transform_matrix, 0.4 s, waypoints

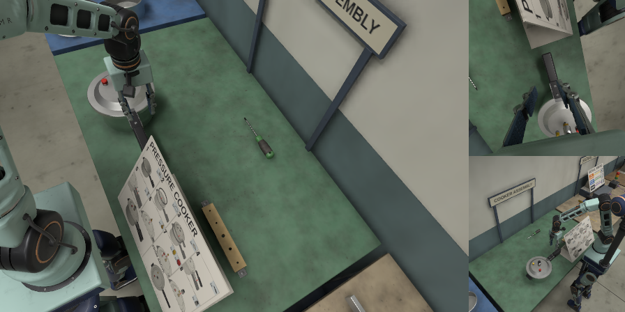R 334 286 1088, 0 0 -100, -100 5 0, 50. Base. Camera 246 -271 1767, 32 39 -86, 86 -49 10
matrix: -0.053 -0.999 -0.005 0.334 -0.999 0.053 0.000 0.286 0.001 0.005 -1.000 1.088; gripper: 0.050
base: 0.000 0.000 0.000

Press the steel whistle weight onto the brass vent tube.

matrix: -0.053 -0.999 -0.006 0.335 -0.999 0.053 -0.002 0.287 0.002 0.006 -1.000 1.090
